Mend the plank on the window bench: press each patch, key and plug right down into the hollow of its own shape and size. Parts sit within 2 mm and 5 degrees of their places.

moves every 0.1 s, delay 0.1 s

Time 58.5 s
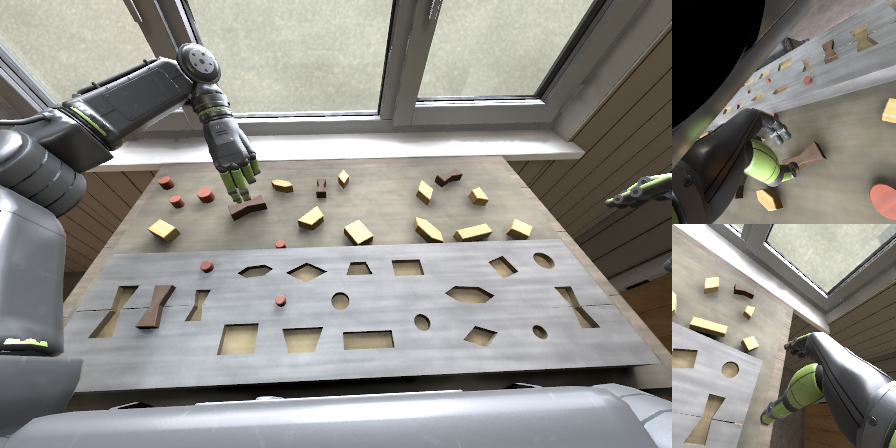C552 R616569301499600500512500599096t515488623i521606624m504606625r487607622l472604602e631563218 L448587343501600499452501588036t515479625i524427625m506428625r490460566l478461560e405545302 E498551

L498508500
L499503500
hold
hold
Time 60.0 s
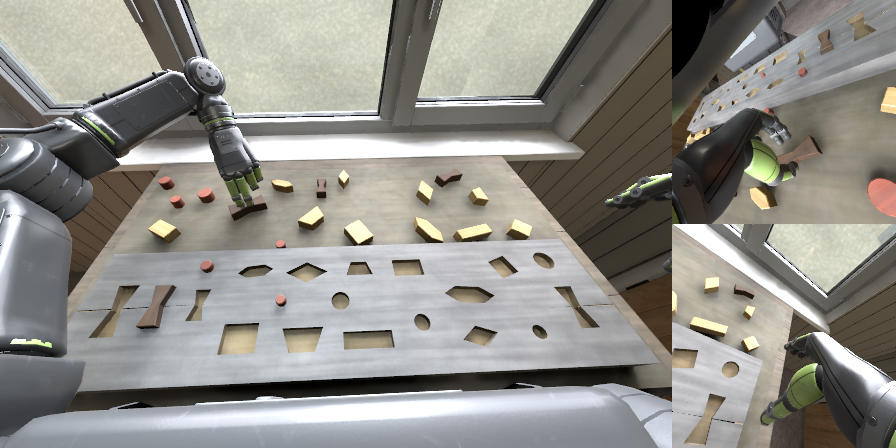C552 R616569301499600500512500599096t515488623i521606624m504606625r487607622l472604602e631563218 L448591344501600501452500588035t515478625i524428625m506429625r490460566l478461560e405547302 E498551

L499515500t500495500i500505500m500505500
L500512500t499495500i500505500m500505500
L499509500500500499500t499495500i500505500m500505500
L499505500t500495500i500505500m500505500
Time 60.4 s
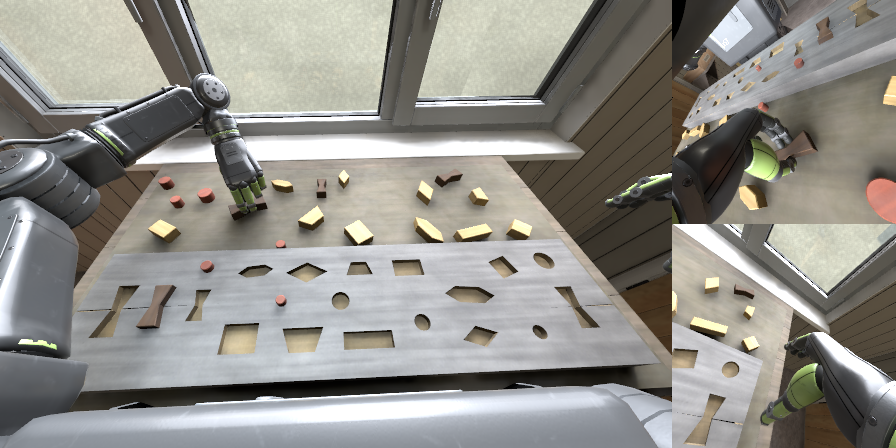C552 R616568301500600500512500599096t515488623i521606624m504606625r487607622l472604602e631563218 L448598344501600500451500587019t515471625i524436625m506437625r490460566l478461560e405551302 E498551

Lt500495500i500505500m500505500
Lt500498500i499501500m500501500
Lt501488496i498505498m500505497r500500498l501499498
L499499500t502477491i498510496m499509495r500500497l501500497
L499494500t503472488i498514495m499513494l501500497
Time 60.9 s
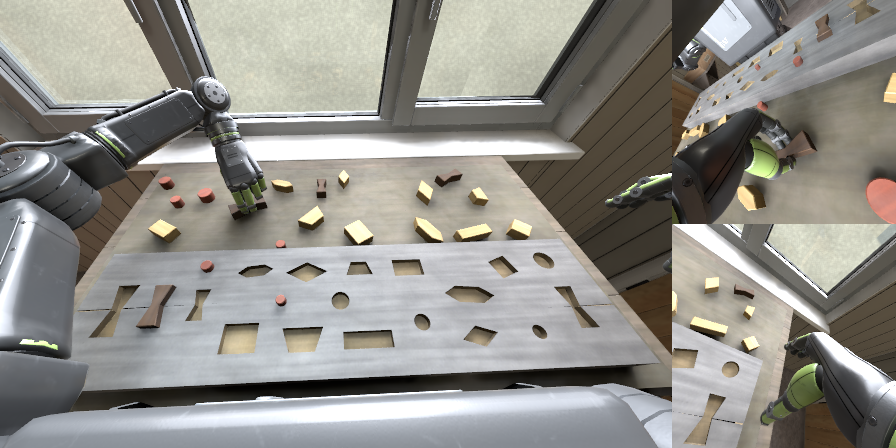C552 R616568301499600500512500599096t515488623i521606624m504606625r487607622l472604602e631563218 L448599344501600500451500587015t515469625i524438626m506439626r490460566l478461560e405552302 E498551

L499487499m499513494r500500497l501500497
L499476498500499500500t503473489i498515495m499514494r500500497e500486500
L497467496500498501500t503474489r500500497l501500498e498482498
L491465486500493501500r500500497l500500498e483484487
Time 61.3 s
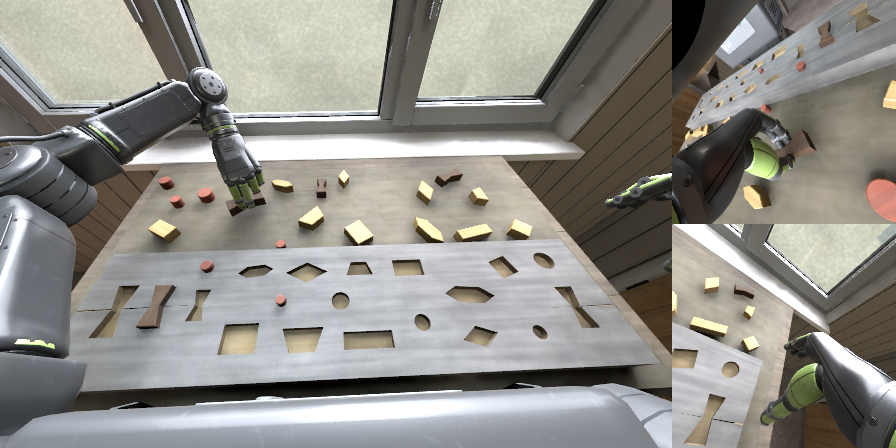C552 R616568301500600500512500599096t515488623i521606624m504606625r487607622l472604602e631563218 L448593344501600500450500587012t515466624i524439625m506439625r490460562l479461556e405549302 E498551

L484469474499487500500e468488476
L477479462499482500500t503473489r500499497l500500498e454495461
L473489453500478500500e448501450
L470496449500475499500e448506440
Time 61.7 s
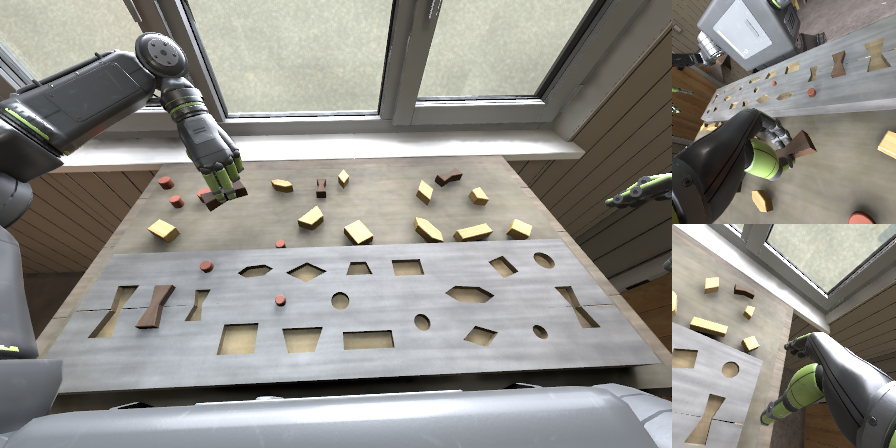C552 R615568301499600500512500599096t515488623i521606624m504606625r487607622l472604602e631563218 L443581336500600500439500579012t515467624i524440626m506439625r490460559l479461554e392543292 E498551

L469500447499474499500r499499498l500499499e454507433
L469501447499474500500
L470501448500474500500
L471501449500474499500r500498499l500499499
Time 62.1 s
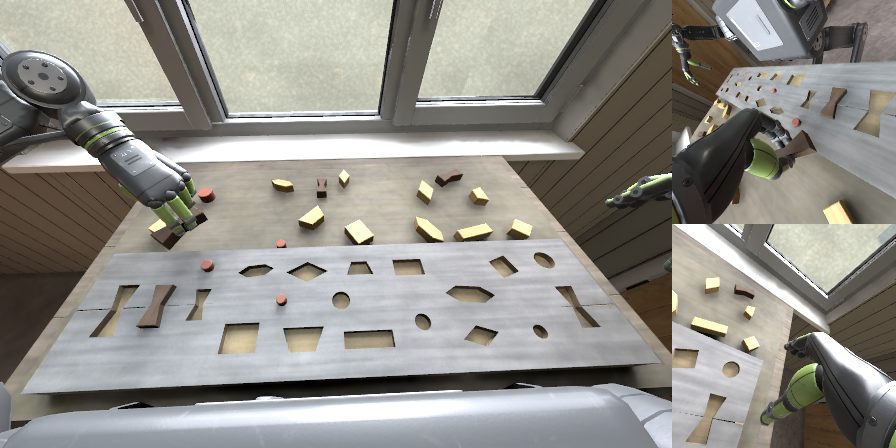C552 R616568301500600500512500599096t515488623i521606624m504606625r487607622l472604602e632563218 L429580311500600500412500547012t515467624i524440626m506439625r490459557l479460552e373546263 E498551

L471502450499475499500
L474504455499478500500
L478506462499481500500
L484509474499486500500
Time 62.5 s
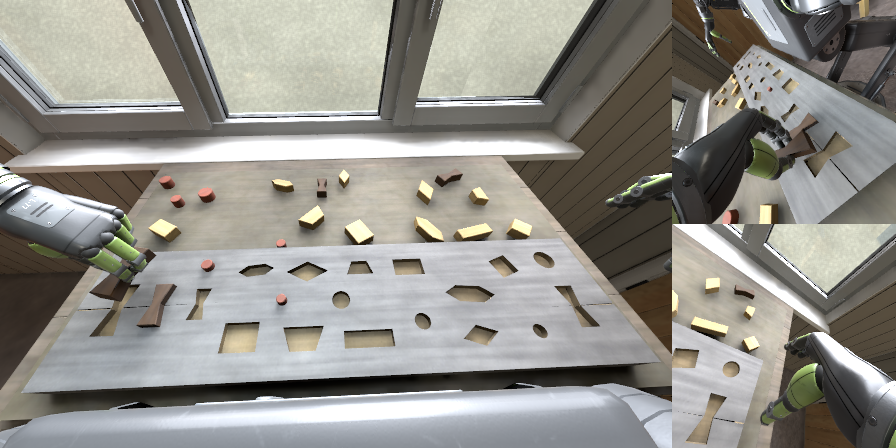C552 R616568301500600500512500599096t515488623i521606624m504606625r487607622l472604602e632563218 L416581289500600501401500511012t515467624i524440626m506439625r490457556l478459551e367553229 E498551

L490510485500492500500
L495509494500497500500
L498506499
R500500501
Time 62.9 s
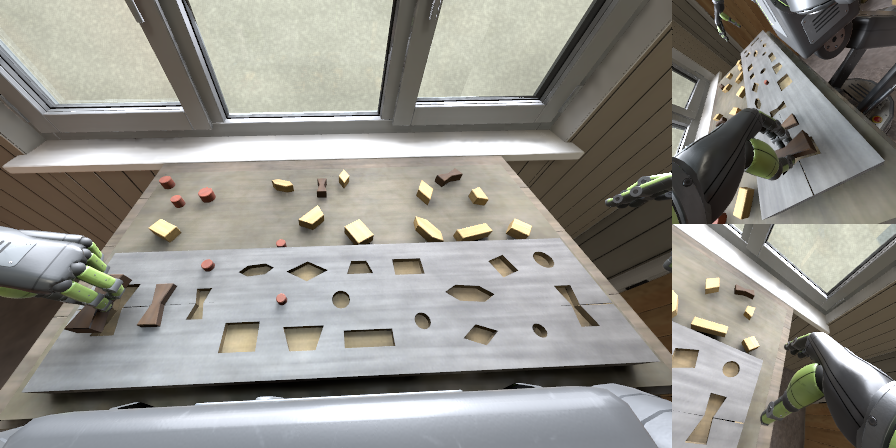C552 R616568301500600500512500599096t515488623i521606624m504606625r487607622l472604602e632563219 L411585281500600501400500496012t515467624i524440626m506439625r490457556l478459551e369556215 E498551

L500501501
hold
hold
hold
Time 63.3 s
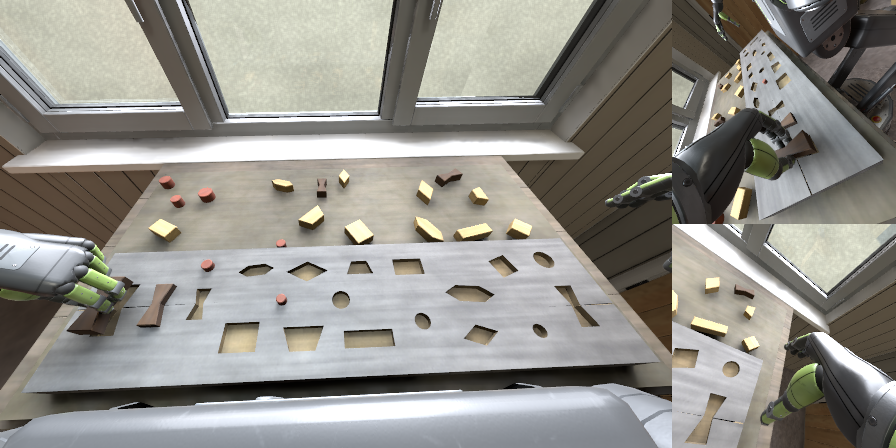C552 R616568301500600500512500599096t515488623i521606624m504606625r487607622l472604602e632563218 L411586281500600501400500497012t515467624i524440626m506439625r490457556l478459551e370556214 E498551

hold
L500499502
L501499502
L501500502
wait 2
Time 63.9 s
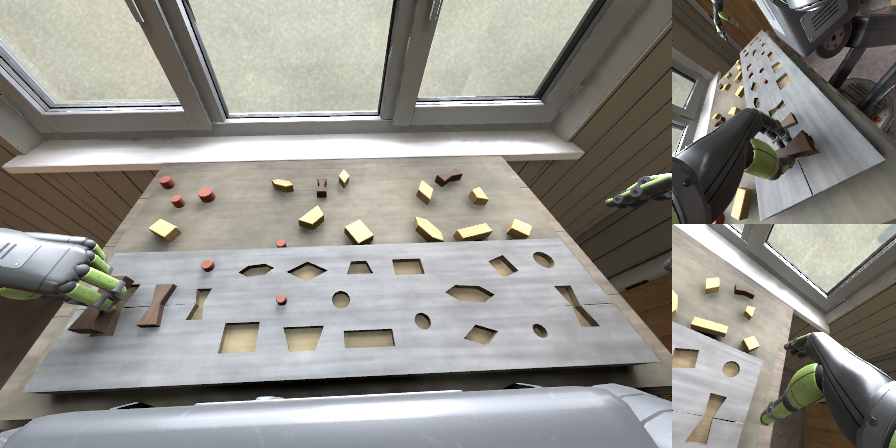C552 R616568301500600500512500599096t515488623i521606624m504606625r487607622l472604602e632563218 L412586281500600501400500497012t515467624i524440626m506439625r490457556l478459551e369556215 E498551

hold
L499503501500498498500
L499506501500498496500e502505494
L500507500500499497500
L500506501
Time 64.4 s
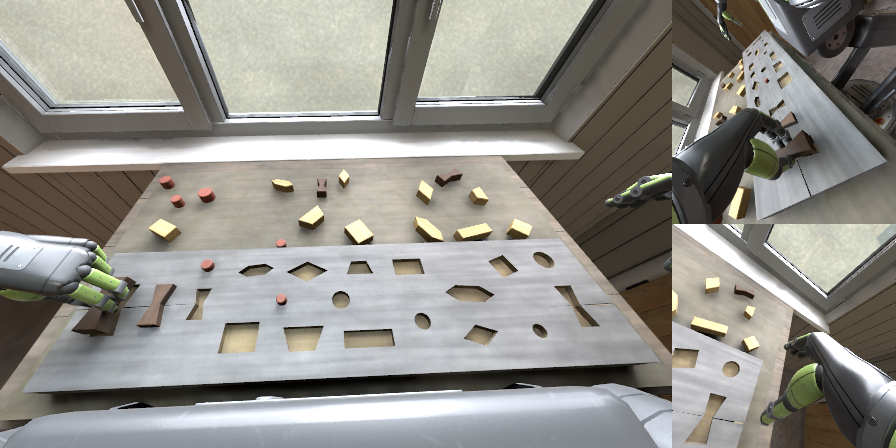C552 R616568301500600500512500599096t515488623i521606624m504606625r487607622l472604602e632563218 L412587281503600501400503495012t515467624i524440626m506439625r490457556l478459551e370557214 E498551

L500506501
L500506501
L500506501
L500508501500500500500
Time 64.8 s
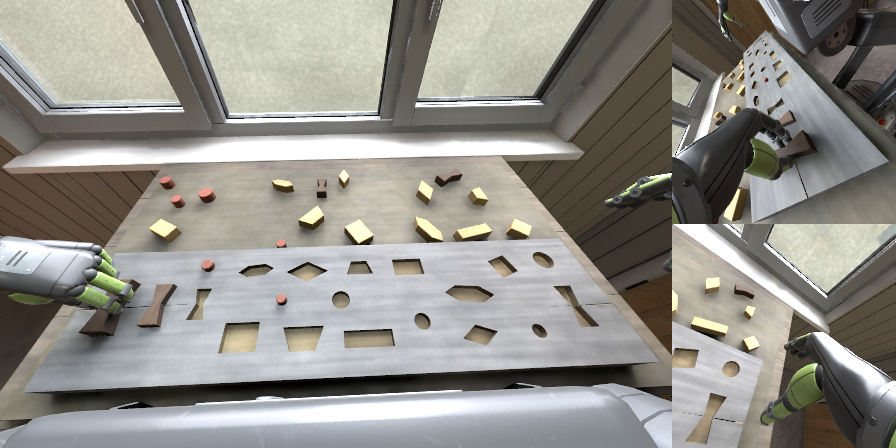C552 R616568301500600500512500599096t515488623i521606624m504606625r487607622l472604602e631563218 L412590281504600501400504495012t515467624i524440626m506440625r490457556l478459551e370557213 E498551

hold
hold
hold
L499504501t502486495i499507497m500507497
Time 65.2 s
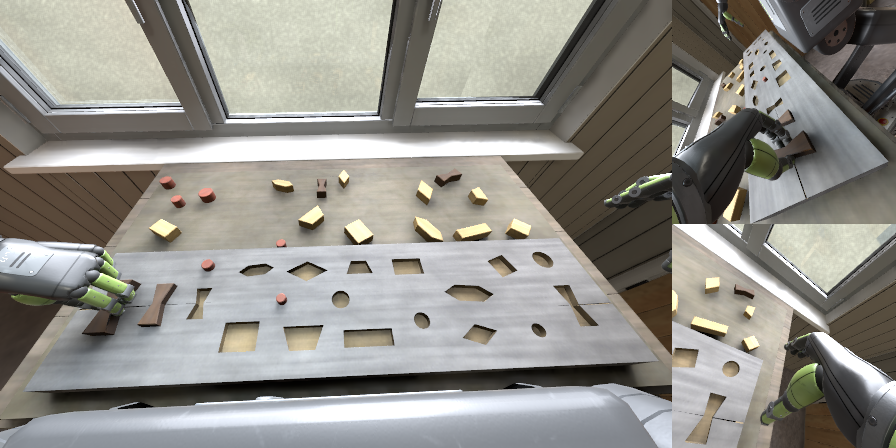C552 R616568301500600500512500599096t515488623i521606624m504606625r487607622l472604602e631563219 L412590282504600501400504495012t515467624i524440625m506440625r490457556l478459551e370557213 E498551

L499503501t499500500i500501500m500501500
L499501502t500502500i500498500m500498500
L499499501t500504500i500496500m500496500
L499492501t500504500i500496500m500496500
L500486501t500503500i500497500
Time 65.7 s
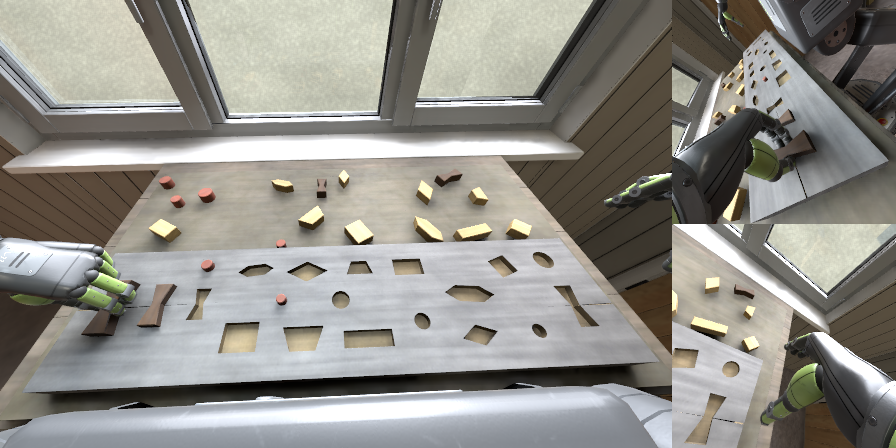C552 R616568301500600500512500599096t515488623i521606624m504606625r487607622l472604602e632563218 L412590281504600501400504495019t515471624i524437625m506436625r490457556l478459551e370557213 E498551

L497487501499500502500i500498500r500501502l500501502
L494491501499500504500r500503503l501502505
L490495501498500507500r500501505
L489499501498500508500i499500500r500501503
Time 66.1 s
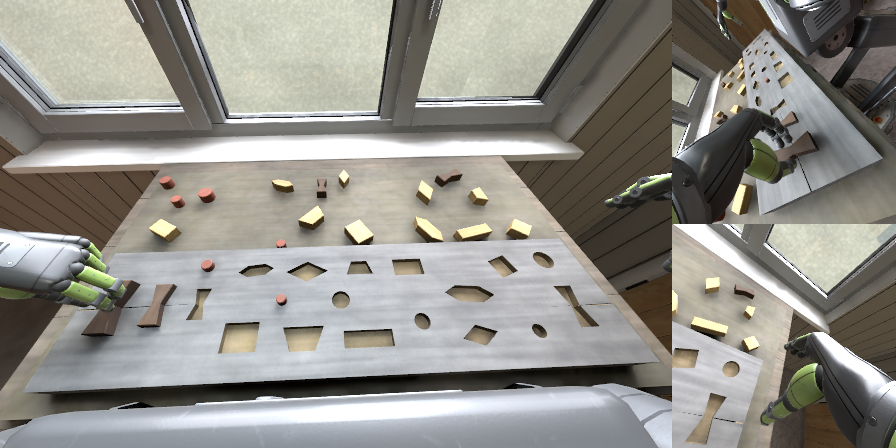C552 R616568301500600500512500599096t515488623i521606624m504606625r487607622l472604602e632563218 L410585281500600500400500495023t515473624i524434625m506435625r490459558l478461554e370556214 E498551

L493505501498500505500r500499504l500500502
L498509501r500500504l500500502
L500511501
L499514501m500498501l501500502
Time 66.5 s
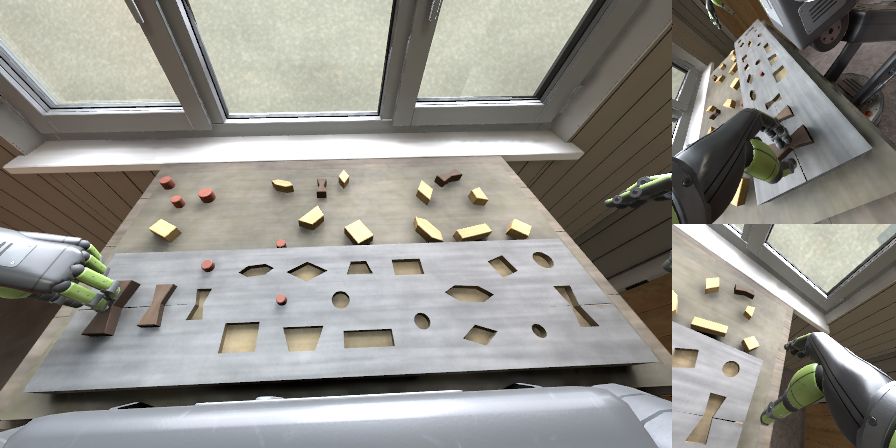C552 R616568301499600500512500599096t515488623i521606624m504606625r487607622l472604602e631563218 L407586281494600498400494495021t515473624i523436625m506437624r490459563l478461557e369556216 E498551

L498518501m500496502r500501502
L497519501i501495502m500494503l500500502
L497516501i501494502m500493503l500500501
Lm500493503
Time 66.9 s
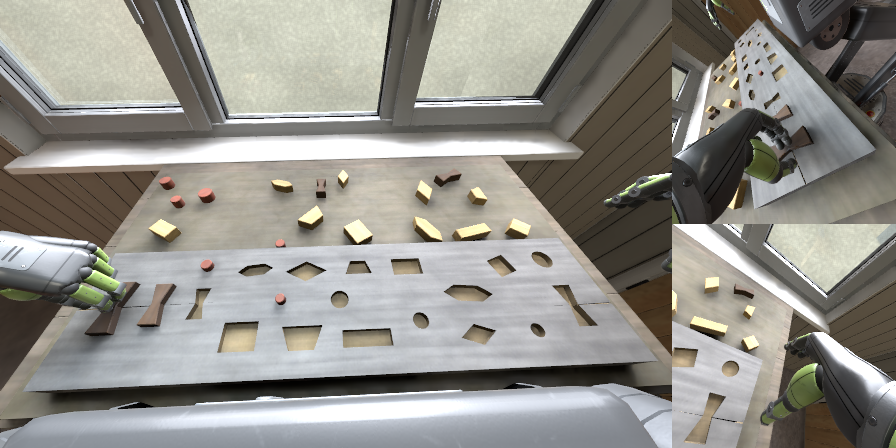C552 R615569301499600500512500599096t515488623i521606624m504606625r487607622l472604602e631563219 L407589282495600499400495495019t515473624i523439623m506438623r490460566l479461559e369556215 E498551

Li502492503m500492504
Li502491504m501491504
L496511500t500506500i502483503m501483504
L496498500t500511500i502474503m501475503
L497484503500500501500i502472502m500473503
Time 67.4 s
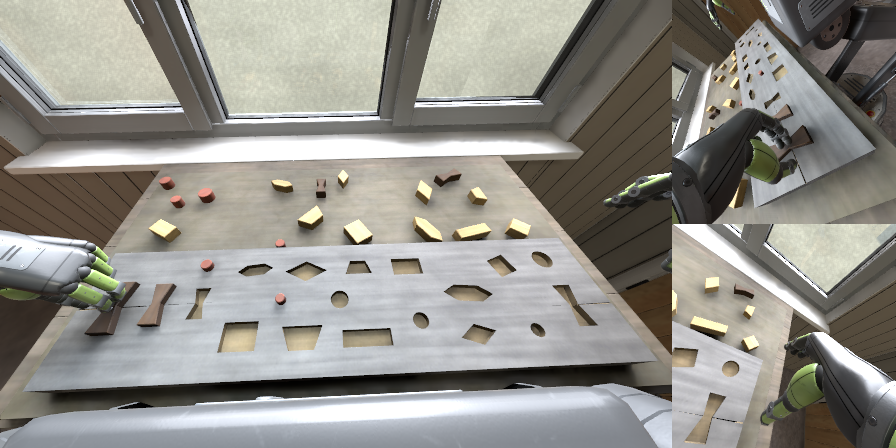C552 R615569301499600500512500599096t515488623i521606624m504606625r487607622l472604602e631563219 L407588282495600498400495494027t515476624i523435625m506433624r490460566l479461559e369556215 E498551

L496477518501495498500m500481500
L492478534502490495500i499503499m500502499
L488487549502486496500i499510499m500510499
L486496557501484498500i499510499m500511499
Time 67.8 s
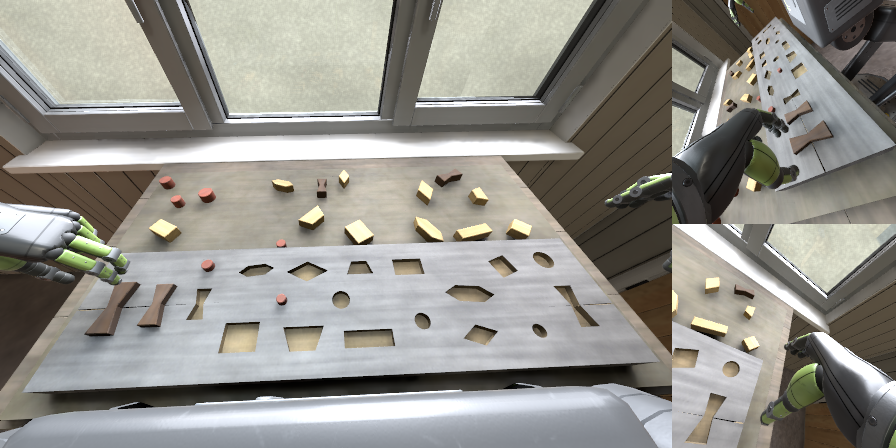C552 R616568301500600500512500599096t515488623i521606624m504606625r487607622l472604602e632563218 L405580292499600500401499484054t515484624i525415626m507414626r490460566l479461559e368554221 E498551

L486500561500483500500
L486500563500482500500
L486500563501481501500
L486501563501482501500e506492542
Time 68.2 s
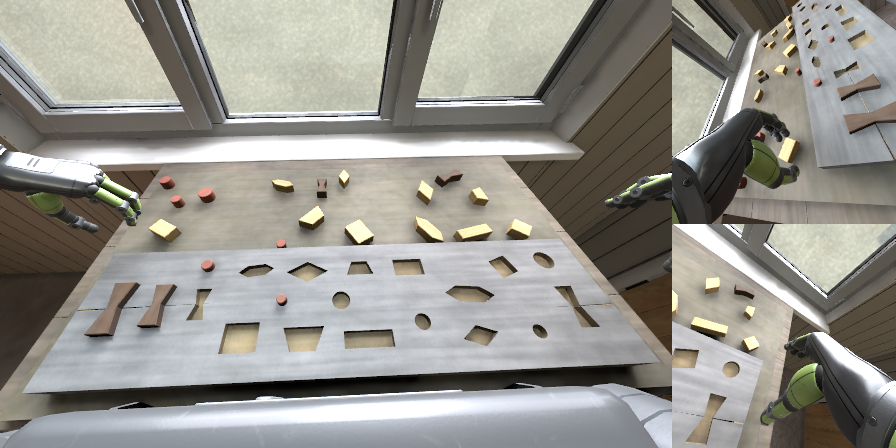C552 R616568301500600500512500599096t515488623i521606624m504606625r487607622l472604602e632563218 L399580318501600499409501459047t515484624i524422625m507422625r490460566l479461559e367551238 E498551

L486501563501482501500e508492542
L485500563501482501500e511492542
L485502560500482501500e514494542
L487504558501483501500e517493543
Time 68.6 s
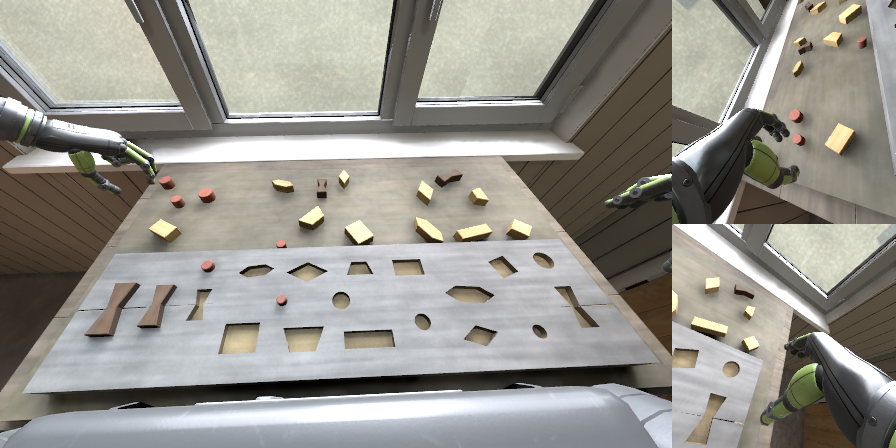C552 R616568301500600500512500599096t515488623i521606624m504606625r487607622l472604602e632563218 L392580345500600499423500436047t515484624i524422625m507422625r490460566l479461559e370548257 E498551

Re500500500 L489509550501485501500
L490512540501488501500
L493517525501493501500
L496518512501497501500
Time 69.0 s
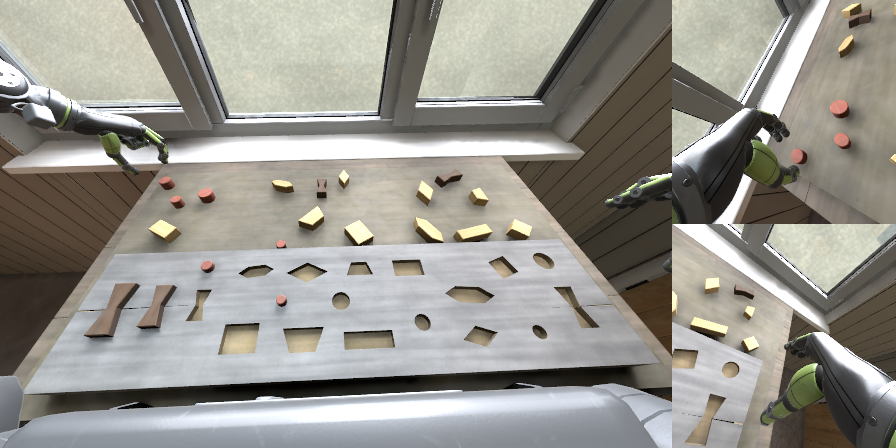C552 R616569301500600500512500599096t515488623i521606624m504606625r487607622l472604602e632563218 L388585365500600499438500422047t515484624i524422625m507422625r490460566l479461559e378546274 E498551

L498512504
L500507501501499500500
L500503500
hold
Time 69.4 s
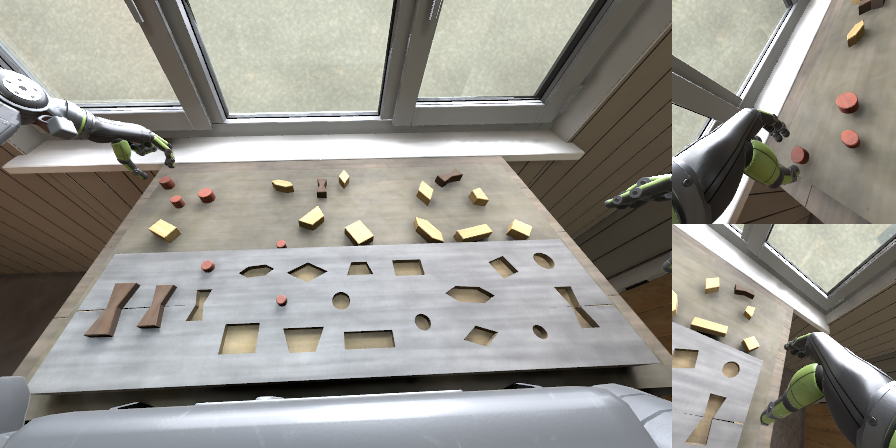C552 R616569301500600500512500599096t515488623i521606624m504606625r487607622l472604602e632563218 L387590367500600500439500421047t515484624i524422625m507422625r490460566l479461559e379548276 E498551

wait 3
L500500499
hold
L500499499
hold
hold
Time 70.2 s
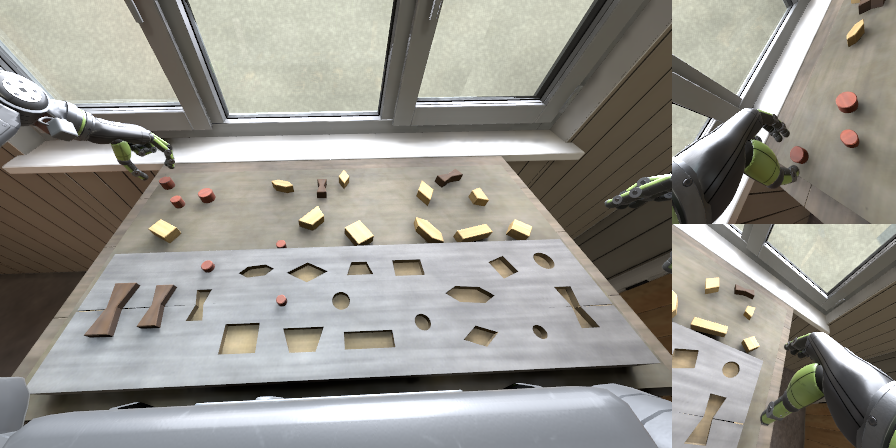C552 R616569301500600500512500599096t515488623i521606624m504606625r487607622l472604602e632563218 L387590366500600500439500421047t515484624i524422625m507422625r490460566l479461559e378548275 E498551

hold
L500506500t500490500i500512500m500512500
L500512500
L500515500t500490500i500511500m500512500
L500515500t500497500m500505500
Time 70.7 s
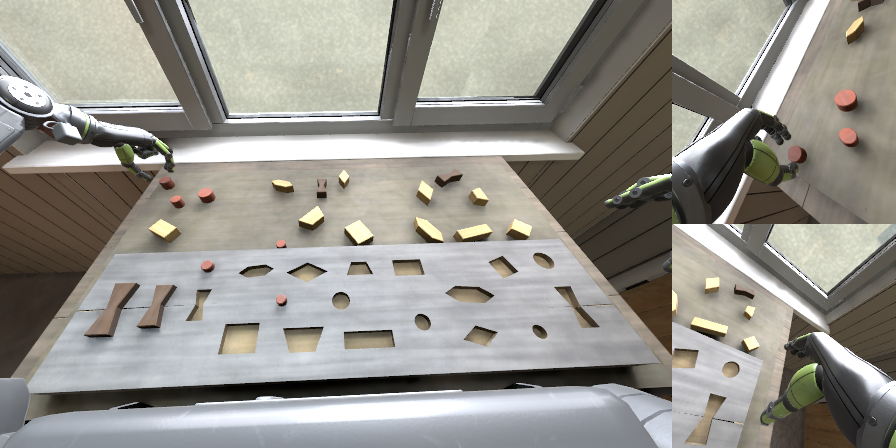C552 R616569301500600500512500599096t515488623i521606624m504606625r487607622l472604602e632563218 L387593366500600500439500421031t515477624i524431625m507431625r490460566l479461559e378549275 E498551

L500513500t500497500i500503500m500503500
L500509500t501500500i499500500m500501500
L499506499t501492498i499503499m500503499r500500499l500500499
Lt501490497m500504498r500500497l500499498
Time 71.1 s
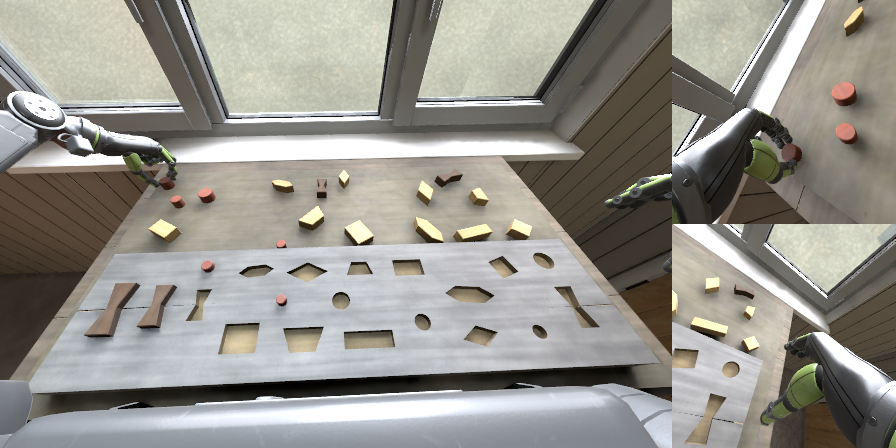C552 R616569301500600500512500599096t515488623i521606624m504606625r487607622l472604602e631563218 L387598367500600501439500420024t515475625i524435625m507435625r490460566l479461559e378551275 E498551

Lt501489497i500505499m499506498l501500497
L500501500i499506499r500500497l501500497
Lt500488497m500507498r500500497l501500498
Lt501487497i499507498m500507498l500499498
